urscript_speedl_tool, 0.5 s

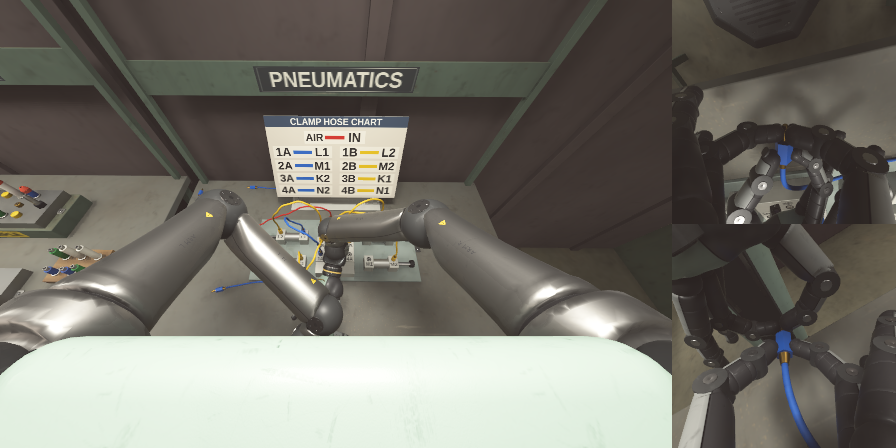R -42 735 110, -19 44 -88, -89 29 34, 8, tips 0 -13 143, 23 87 141, 0 12 145, -23 81 144. L -49 746 78, 3 99 15, -95 -2 31, 0, tips 0 10 128, 23 -78 145, 0 -8 130, -23 -77 145. Base. Head 0 57. Camera 818, 0 84 54, 100 0 0

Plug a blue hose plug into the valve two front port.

speedl(in_tool([0.000, 0.000, 0.000, 0.00, 0.00, 0.00]), a=5) # right
rq_move(255) # right
set_thumb([0.000, 0.000, 0.000]) # right
set_index([0.000, 0.000, 0.000]) # right
set_middle([0.000, 0.000, 0.000]) # right
set_ring([0.000, -0.005, 0.002]) # right
speedl(in_tool([0.000, 0.000, 0.000, 0.00, 0.00, 0.00]), a=5) # left
rq_move(219) # left
set_thumb([0.000, 0.016, 0.000]) # left
set_index([0.000, -0.033, -0.019]) # left
set_middle([0.000, -0.019, 0.000]) # left
set_ring([0.000, -0.034, -0.018]) # left
set_base([0.000, 0.000, 0.000])
set_head([0.00, 0.00])
